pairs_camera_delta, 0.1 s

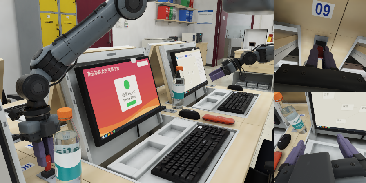R 417 -82 1356, -83 47 29, 20 -23 95, 94. L -257 192 686, 11 98 18, 55 -21 81, 17. Base. Camera 406, 1 -97 -24

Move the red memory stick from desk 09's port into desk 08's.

R: position x=+0 y=+0 z=+0 | L: position x=-1 y=-13 z=-3 grip=-17 | base forward=+0 left=+0 turn_left=+0.0
